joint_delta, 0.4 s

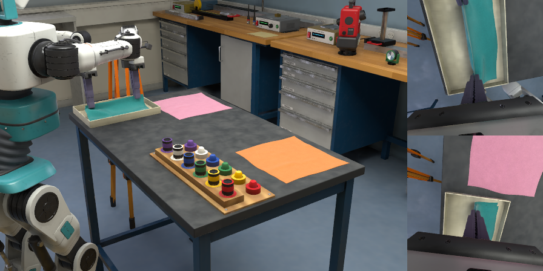R joints 86 3 -87 43 -97 95 -111, 589 -91 28, -6 -10 -99, -49 -86 12, 2. L joints 85 19 -90 97 -90 85 48, 415 8 26, -6 -10 -99, -49 -86 12, 2. Torso joints 355. Base. Camera -933 -1235 628, 81 44 -39, 47 -88 -2

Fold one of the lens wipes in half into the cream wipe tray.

R490377481289487487415501 L475537500493498475453498 B500500500
